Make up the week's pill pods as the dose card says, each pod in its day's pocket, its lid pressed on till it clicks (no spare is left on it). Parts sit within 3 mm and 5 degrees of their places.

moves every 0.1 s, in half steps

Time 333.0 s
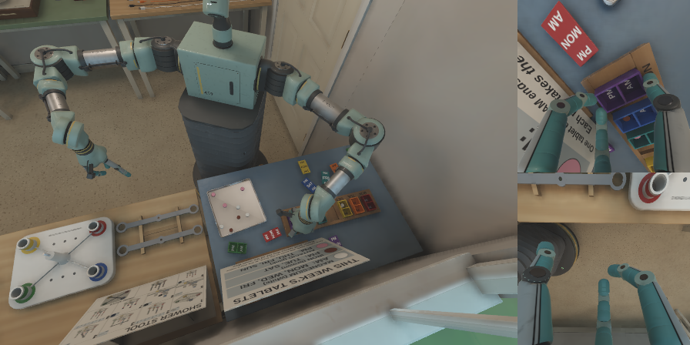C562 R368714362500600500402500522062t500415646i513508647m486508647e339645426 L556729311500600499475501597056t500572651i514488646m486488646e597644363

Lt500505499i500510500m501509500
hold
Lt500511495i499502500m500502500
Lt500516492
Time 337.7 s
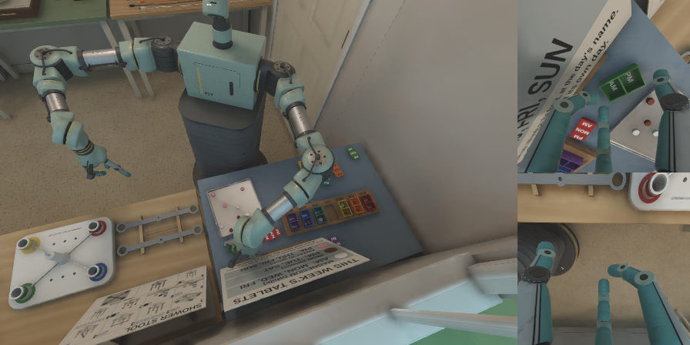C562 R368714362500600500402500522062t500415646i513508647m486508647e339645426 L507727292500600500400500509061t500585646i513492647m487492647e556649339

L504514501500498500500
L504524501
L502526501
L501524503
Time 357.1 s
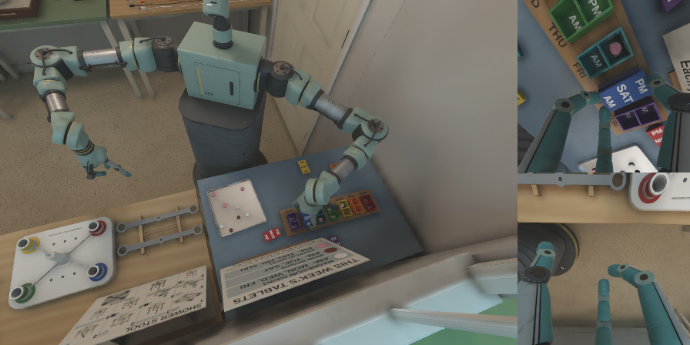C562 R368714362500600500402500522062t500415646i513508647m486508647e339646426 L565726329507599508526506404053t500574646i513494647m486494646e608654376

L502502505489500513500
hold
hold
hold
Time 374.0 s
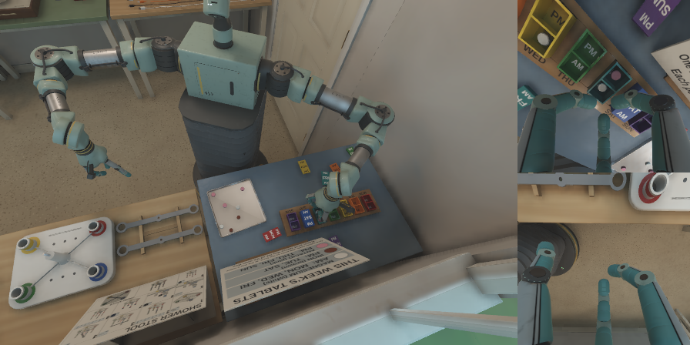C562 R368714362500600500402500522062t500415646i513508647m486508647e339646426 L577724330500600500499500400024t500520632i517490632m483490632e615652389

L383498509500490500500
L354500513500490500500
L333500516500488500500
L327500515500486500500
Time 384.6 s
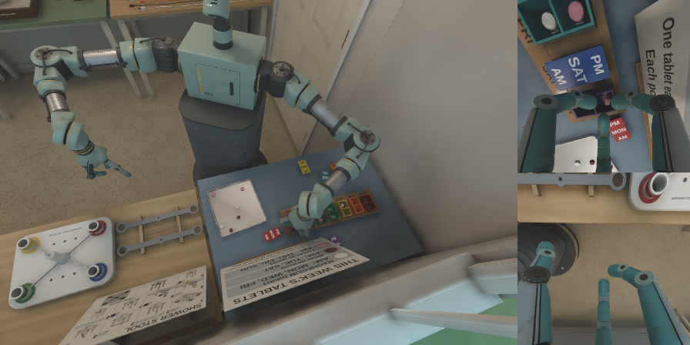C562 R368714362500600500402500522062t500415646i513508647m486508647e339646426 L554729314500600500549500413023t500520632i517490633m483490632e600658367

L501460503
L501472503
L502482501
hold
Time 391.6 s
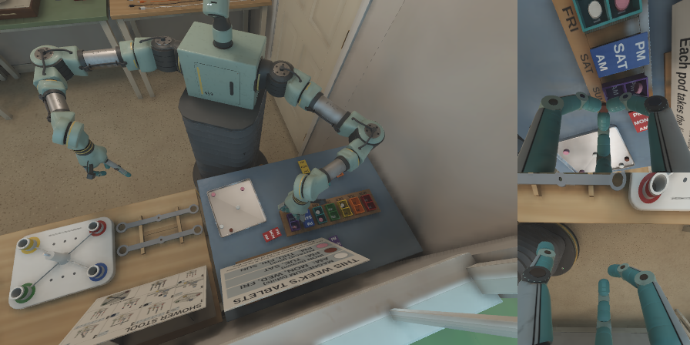C562 R368714362500600500402500522062t500415646i513508647m486508647e339645426 L555726327500600500549500413009t500513631i511494631m489494631e605656372

L677498514
L676498516
L676496516
L677496514
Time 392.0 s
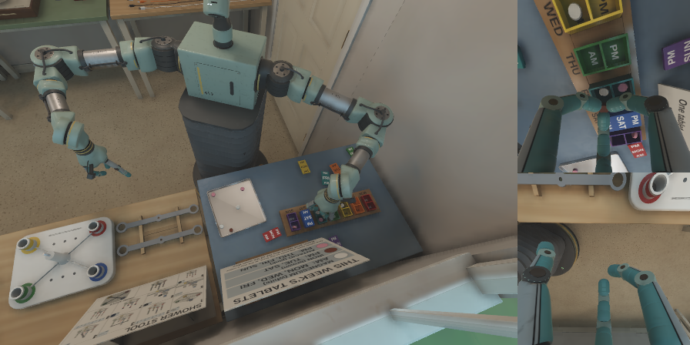C562 R368714362500600500402500522062t500415646i513508647m486508647e339645426 L583726329500600500549500413009t500513631i511494631m489494631e615653389

L677496514
L674498515
L666498514
L651498513
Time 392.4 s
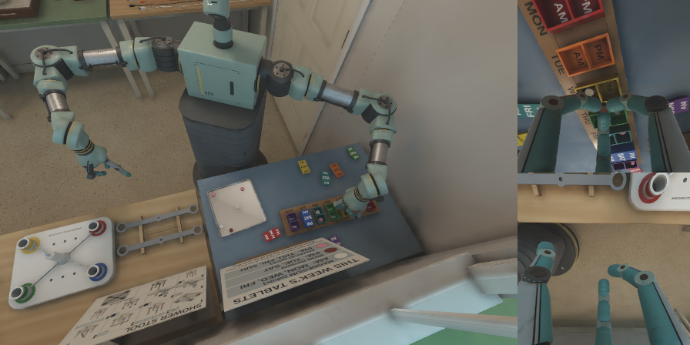C562 R368714362500600500402500522062t500415646i513508647m486508647e339645426 L607726331499600500549500413009t500513631i511494631m489494631e619651399

L622498512
L587500508
L552502505
hold
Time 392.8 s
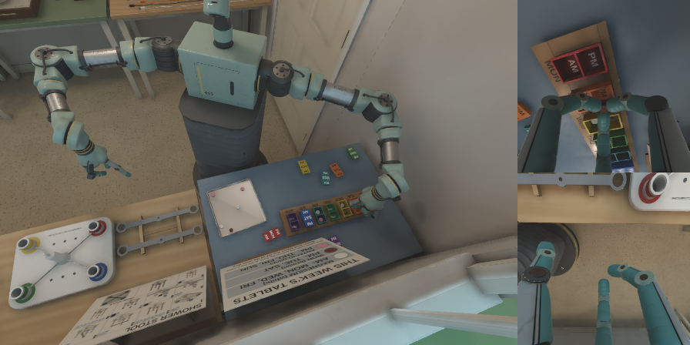C562 R368714362500600500402500522062t500415646i513508647m486508647e339645426 L624727333500600500549500413009t500513631i511494631m489494631e620650401

hold
hold
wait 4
L497496503
hold
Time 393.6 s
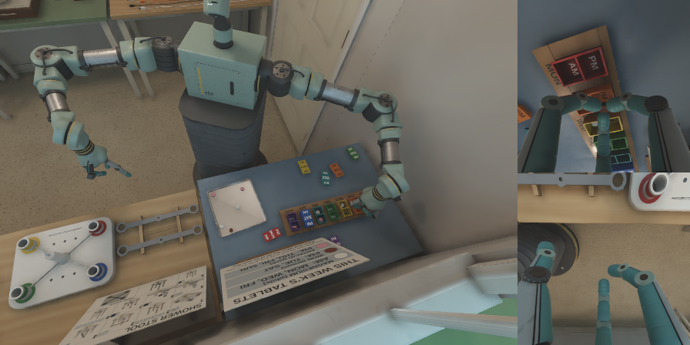C562 R368714362500600500402500522062t500415646i513508647m486508647e339645426 L625727333500600500549500413009t500513631i511494631m489494631e620650401

L497496503
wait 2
L499500502
L499504504
L499510504
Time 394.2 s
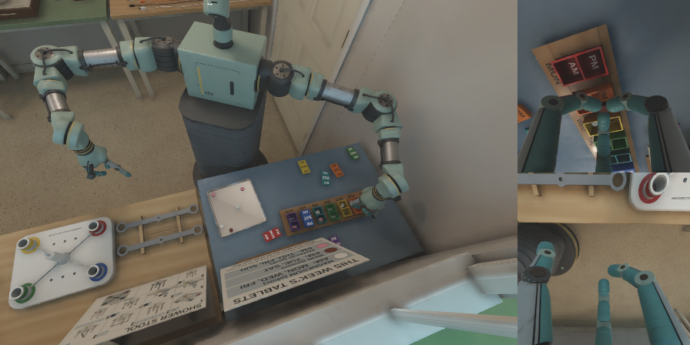C562 R368714362500600500402500522062t500415646i513508647m486508647e339645426 L625727333500600500549500413009t500513631i511494631m489494631e620650401

L497512501
L497512501
L499510502
hold
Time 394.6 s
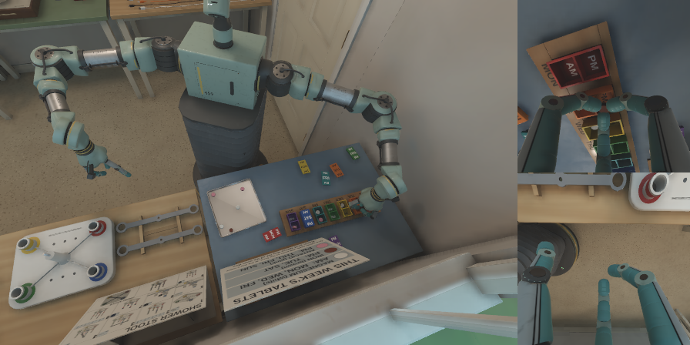C562 R368714362500600500402500522062t500415646i513508647m486508647e339645426 L624730333500600500549500413009t500513631i511494631m489494631e620651401

hold
Li490504494
hold
hold
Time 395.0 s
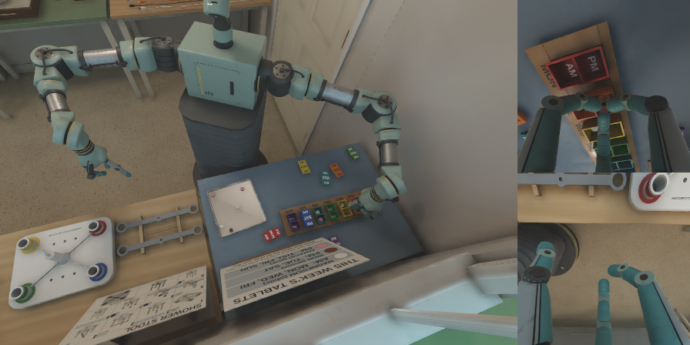C562 R368714362500600500402500522062t500415646i513508647m486508647e339645426 L625730333500600500549500413009t500513631i511494631m489494631e620651400

Lt500497498i495502497m505503497
Lt500501500i500501500m501500500
Lt500502500i501499500m499499500
Lt500503500i503499500m498499500
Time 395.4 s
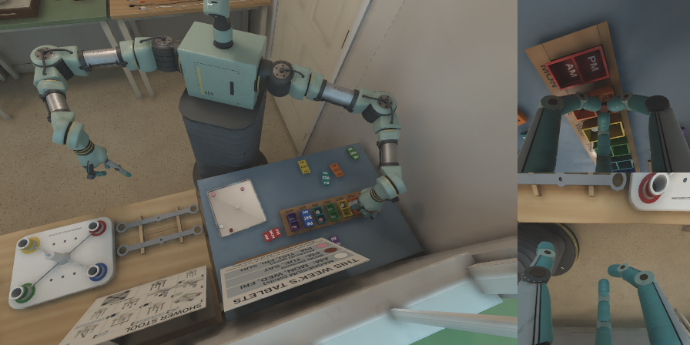C562 R368714362500600500402500522062t500415646i513508647m486508647e339645426 L625730333500600500549500413012t500515631i512494632m488493632e620651400

Lt500503499i503498499m497498499
Lt500503500i503498500m497498500
Lt500503500i503498500m497498500
Lt500502501i503498501m497499501
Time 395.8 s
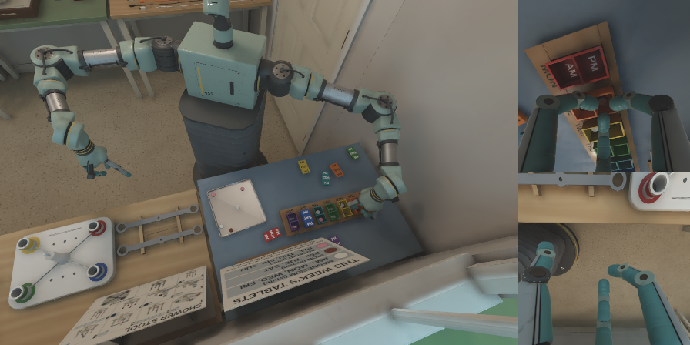C562 R368714362500600500402500522062t500415646i513508647m486508647e339645426 L625730333500600500549500413018t500518631i515492631m486491631e620651400

Lt500502501m498499501
Lm498499501
L497490501t500501501
L497476501
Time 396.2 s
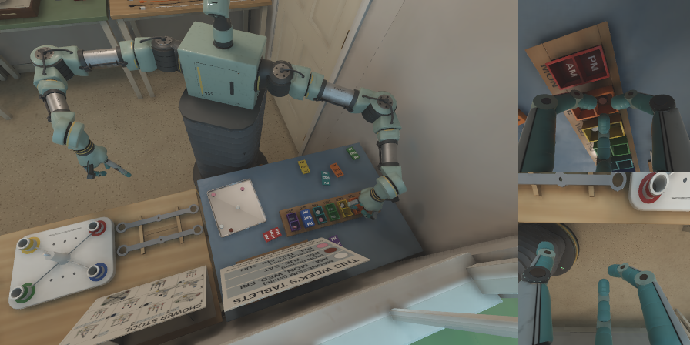C562 R368714362500600500402500522062t500415646i513508647m486508647e339645426 L624730333500600500549500413024t500520632i517490632m483490632e620651400

L499464502
L499458502
L499464502
hold
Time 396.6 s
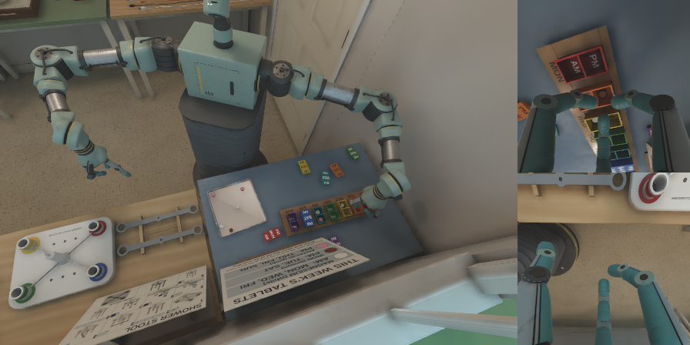C562 R368714362500600500402500522062t500415646i513508647m486508647e339645426 L625724333500600500549500413024t500520633i517490632m483490632e620650402

hold
hold
hold
L492496503
L481496504
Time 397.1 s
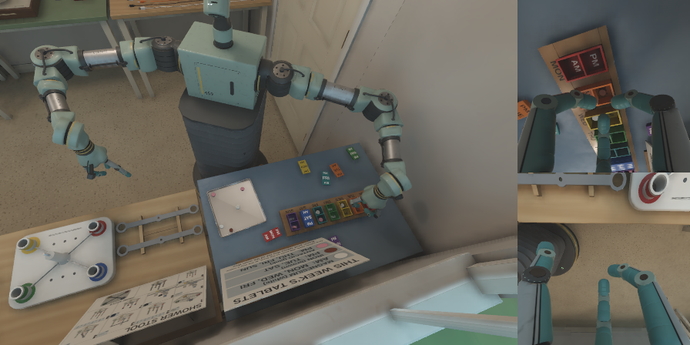C562 R368714362500600500402500522062t500415646i513508647m486508647e339645426 L624724333500600500549500413024t500520633i517490632m483490632e620650402

L454498504500498500500
L421498504500496500500
L381498504500494500500
L351498503500492500500
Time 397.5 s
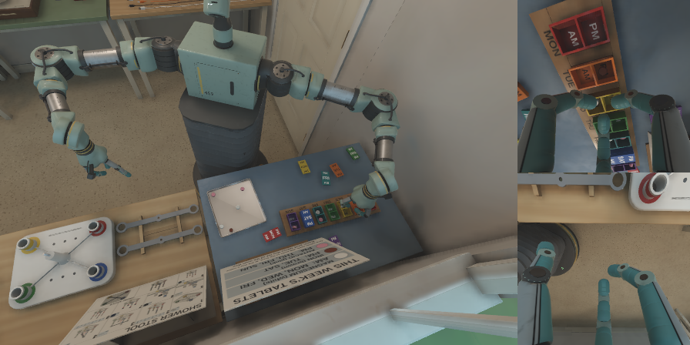C562 R368714362500600500402500522062t500415646i513508647m486508647e339645426 L614724333500600500550500414024t500520633i517490632m483490632e620650402

L331498504500490500500
L324498506500488500500
Re503500497 L320500506499488502500e474514432
L320500506499490502500e467514419
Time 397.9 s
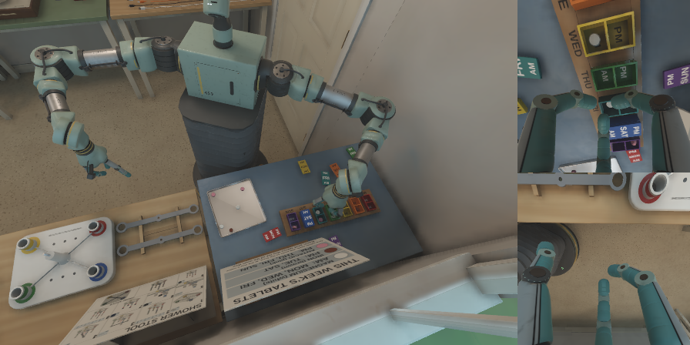C562 R368714362500600500402500522062t500415646i513508647m486508647e339645426 L583724333500600500556500417024t500520633i517490632m483490632e618652395

L320498506499490502500
L320498506500490500500
L320498506500490500500
L319498508500488500500
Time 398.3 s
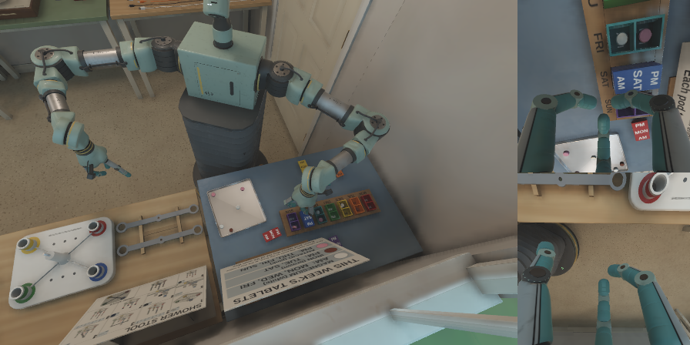C562 R368714362500600500402500522062t500415646i513508647m486508647e339646426 L555724333501600500560499420024t500520633i517490632m483490632e610655380

L319500508501488503500
L320500506499488502500e389526381
L320500506499490502500
L322500507500490500500
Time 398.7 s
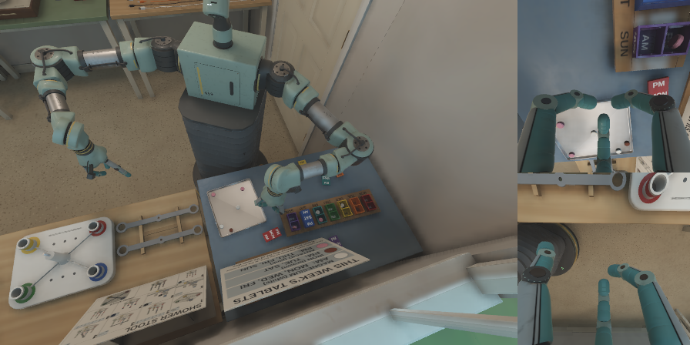C562 R368714362500600500402500522062t500415646i513508647m486508647e339646426 L526725333500600500565500424024t500520633i517490632m483490632e594659361

L328508507500490500500
L343518507500490500500
L374532505
L409542504499494502500
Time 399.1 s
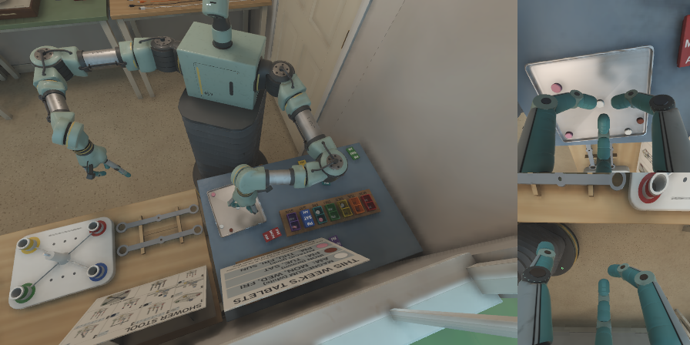C562 R367715362500600500402500522062t500415646i513508647m486508647e339646426 L501728334501600500569499427024t500520633i517490632m483490632e572664346

L447538503
L475528503
hold
L499506502
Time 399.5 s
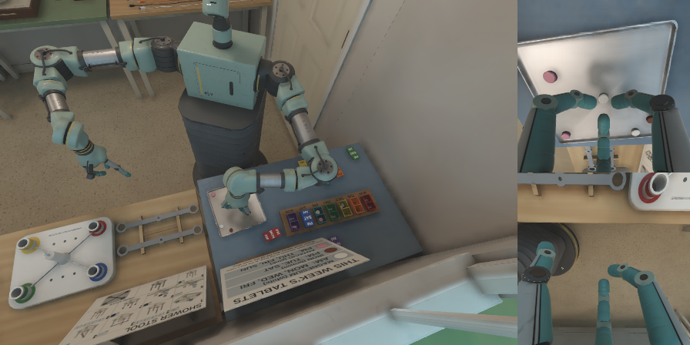C562 R368714362500600500402500522062t500415646i513508647m486508647e339646426 L496733334500600500570500428024t500520633i517490632m483490632e566668344

hold
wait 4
L504498501
L506498502
hold
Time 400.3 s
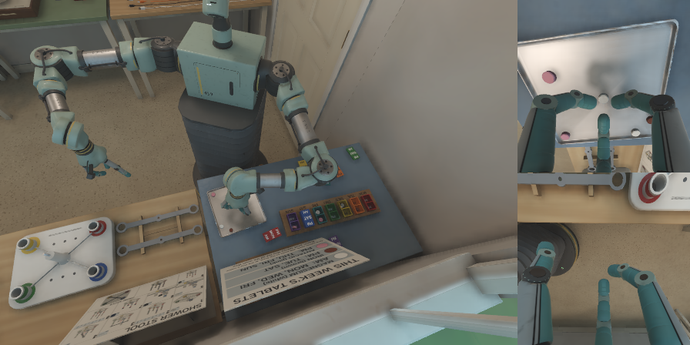C562 R367714362500600500402500522062t500415646i513508647m486508647e339646426 L497733334500600500570500428024t500520633i517490632m483490632e566669345

L504498501
hold
hold
L501506503
L501514503
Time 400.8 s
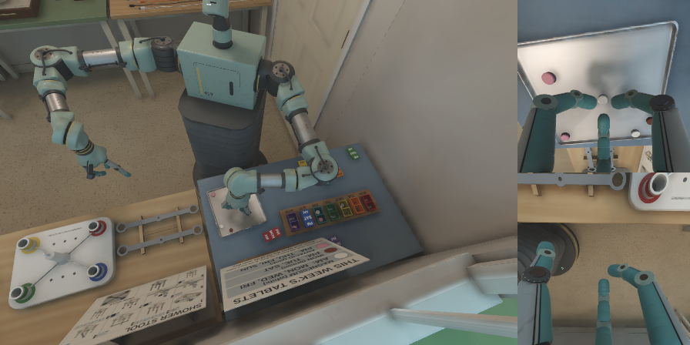C562 R368714362500600500402500522062t500415646i513508647m486508647e339646426 L497734334500600500570500428024t500520633i517490632m483490632e566669345

L501522503
L501524503
L502522501
L502516501
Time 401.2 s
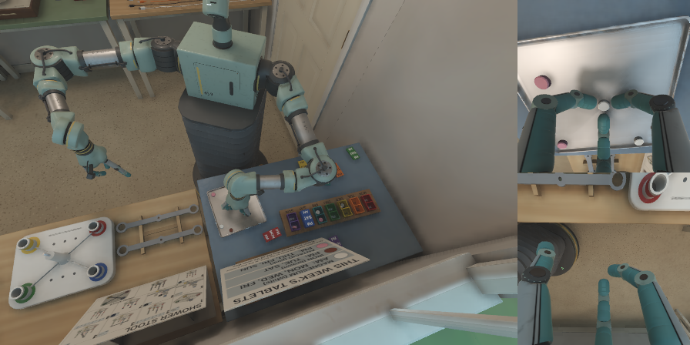C562 R368714362500600500402500522062t500415646i513508647m486508647e339646426 L497738334500600500569500428024t500520633i517490632m483490632e566671345

L502510501
hold
hold
Lt500496500i497501500m503502500
Lt500495500m504502500
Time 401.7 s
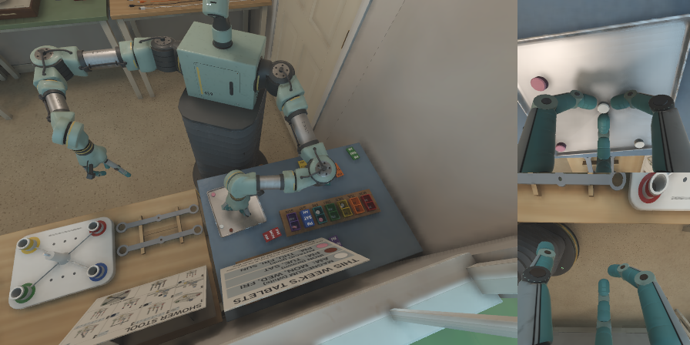C562 R368714362500600500402500522062t500415646i513508647m486508647e339646426 L497738334500600500570500428023t500519632i517491632m483490632e566672345

Li496502500
Lt500496501i496502501m504502501
Lt500497501m504502501
Lt500501500i500500501m500500501
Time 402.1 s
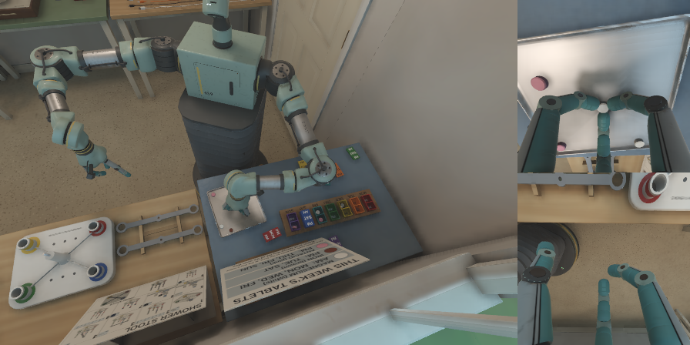C562 R367714362500600500402500522062t500415646i513508647m486508647e339646426 L497738334500600500570500428014t500514633i513492633m487492633e566672345

Lt500499498i496502497m504502497
Lt500495495i492505493m508505493
Lt500492495i489506492m511506492
Lm510505493
Lm509505494
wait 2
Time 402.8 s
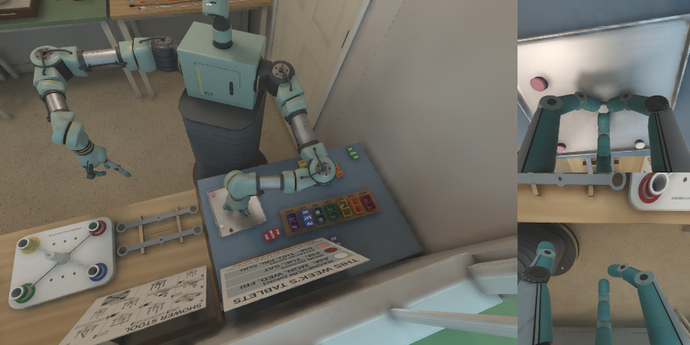C562 R368714362500600500402500522062t500415646i513508647m486508647e339646426 L497739334500600500570500428011t500513631i512493631m488493631e566672345

L502488501
L504476501
L516450502
L535430503
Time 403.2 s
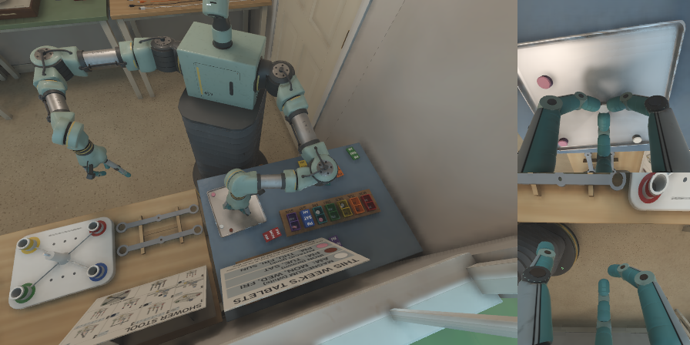C562 R367714362500600500402500522062t500415646i513508647m486508647e339646426 L497736334500600500570500428011t500513631i512493631m488493631e567670345

L573430506
L612444510
L648466511
L671482512
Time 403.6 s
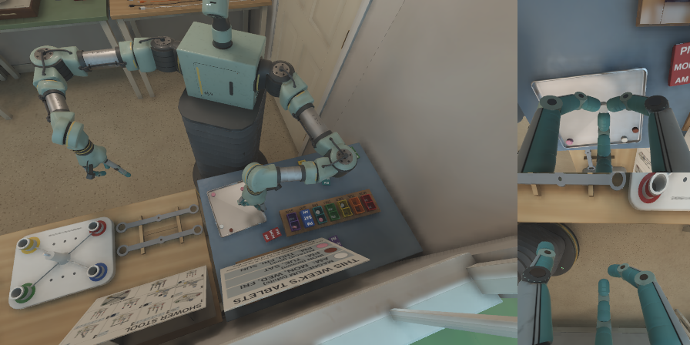C562 R367714362500600500402500522062t500415646i513508647m486508647e339646426 L512727335500600500570500428011t500513631i512493631m488493631e581663351

L684492512
L689496514
L689498514
L689498516
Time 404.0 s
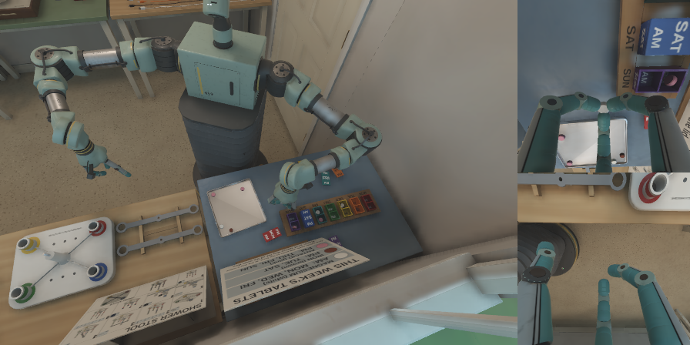C562 R368714362500600500402500522062t500415646i513508647m486508647e339646426 L545726337500600500569500428011t500513631i512493631m488493631e603659370

L689498514
L689498514
L689498514501500498500
L689498514
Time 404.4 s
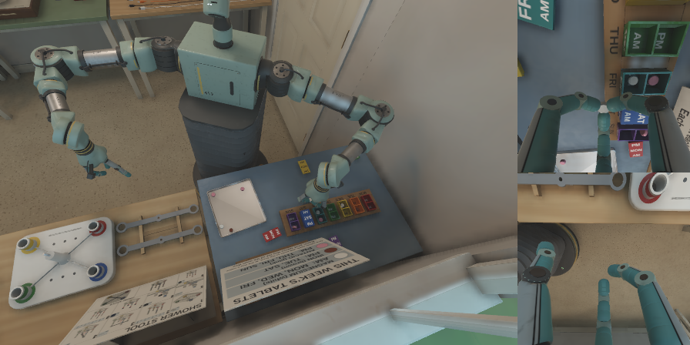C562 R368714362500600500402500522062t500415646i513508647m486508647e339646426 L571726339500600500569500428011t500513631i512493631m488493631e616653392

L689496514
L689496514
L689496514
Re500500496 L687496516e512490552
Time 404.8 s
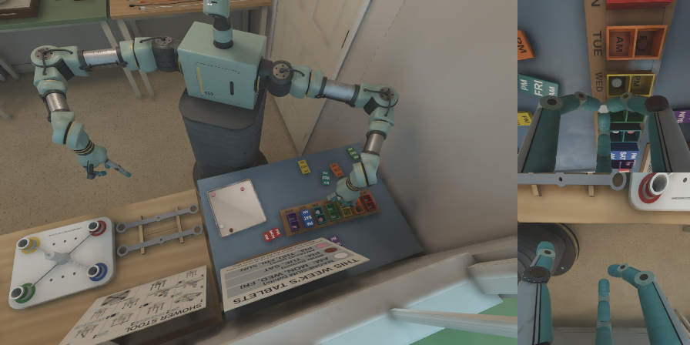C562 R368714362500600500402500522062t500415646i513508647m486508647e339646426 L605726342500600500570501428011t500513631i512493631m488493631e621648406

L680496515
L668496513
L639498512
L603502509
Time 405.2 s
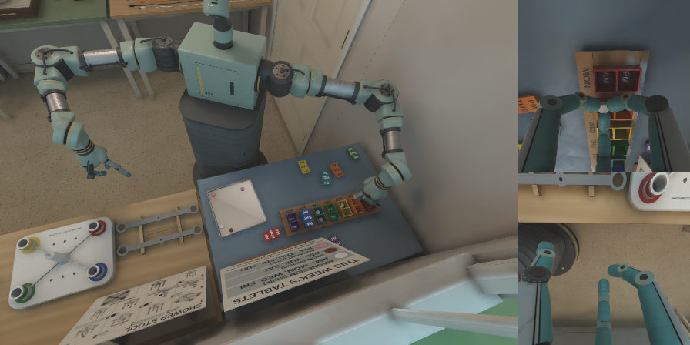C562 R368714362500600500402500522062t500415646i513508647m486508647e339646426 L631726344500600500570501428011t500513631i512493631m488493631e622648411

L562502506
L530502505
Lt500494496i491506493
hold
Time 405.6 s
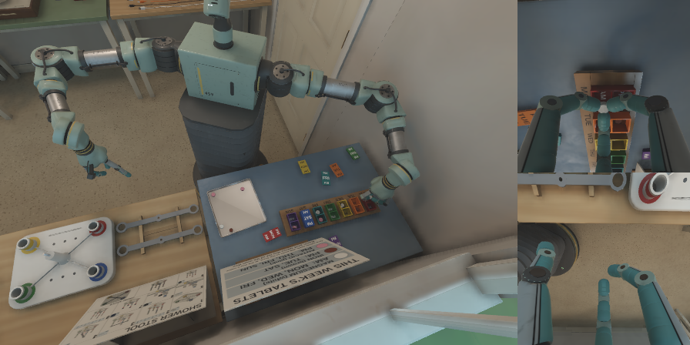C562 R368714362500600500402500522062t500415646i513508647m486508647e339646426 L637727344500600500569500428011t500513631i512493631m488493631e622648410

L501498503
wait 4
L497496501
L495496502
hold
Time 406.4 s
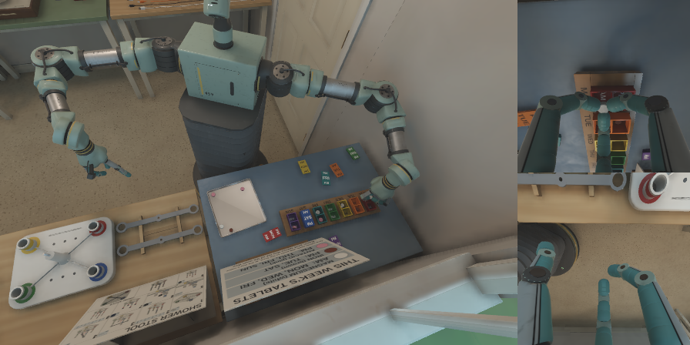C562 R368714362500600500402500522062t500415646i513508647m486508647e339646426 L637727344500600500569500428011t500513631i512493631m488493631e622648410

L495496502
hold
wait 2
L499498502
L501502503
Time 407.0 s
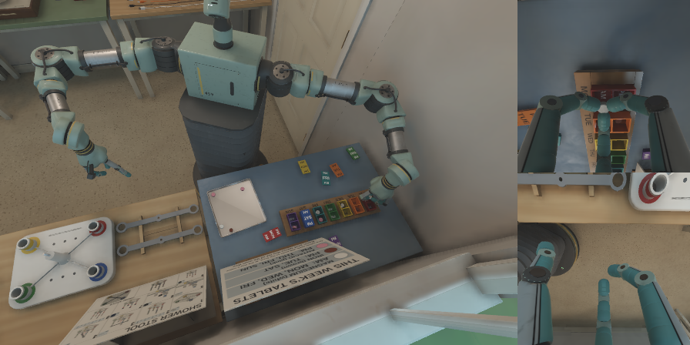C562 R368714362500600500402500522062t500415646i513508647m486508647e339646426 L637727344500600500569500428011t500513631i512493631m488493631e622648410

L501508503
L501512503
L499512502
L500510500
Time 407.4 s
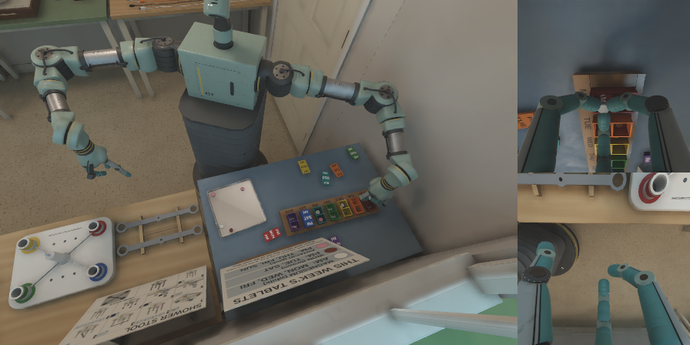C562 R368714362500600500402500522062t500415646i513508647m486508647e339646426 L637729344500600500569500428011t500513631i512493631m488493631e622648410

L499506502
hold
hold
hold
Lt500496497i493505495m507503495
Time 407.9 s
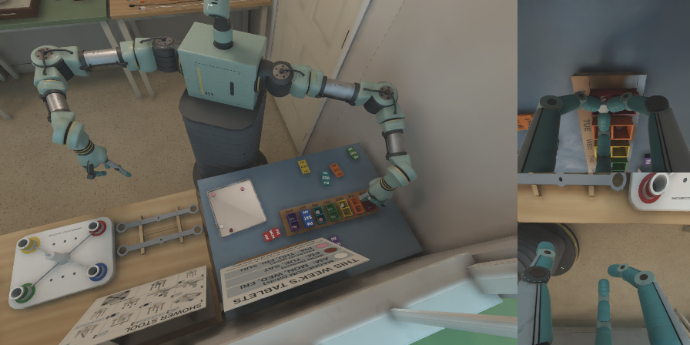C562 R368714362500600500402500522062t500415646i513508647m486508647e339646426 L637730344500600500569500428011t500513631i512493631m488493631e622648409

Lt500499499i497502498m503501498
Lt500501500i501500500m499500500
Lt500502500i502499500m498499500
Lt500503500i503498500m497498500
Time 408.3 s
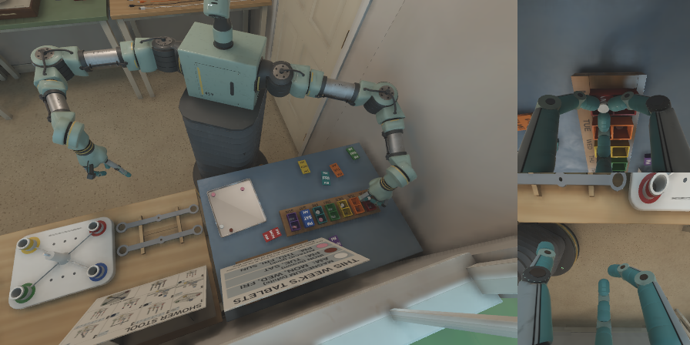C562 R368714362500600500402500522062t500415646i513508647m486508647e339646426 L637730344500600500569500428015t500516632i514493632m487493632e622648409

Lt500503500i503498500m497498500
Lt500503500
hold
L499494502t500502501i501499501m498499501
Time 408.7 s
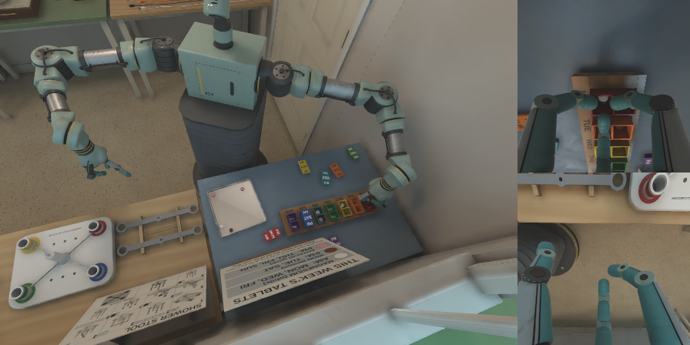C562 R368714362500600500402500522062t500415646i513508647m486508647e339646426 L637730344500600500569500428021t500519632i517491632m484491632e622648409

L499482502
L499470502
L497462501
L497460501
